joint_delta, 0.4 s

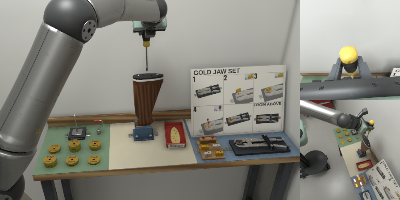R joints 63 30 31 79 36 37 113, 637 -374 475, 82 5 -57, 6 -100 0, 33. Torso joints 576. Camera -435 -286 821, 86 -8 -51, -10 -100 -1

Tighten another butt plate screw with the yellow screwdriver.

R517575552393473693395467
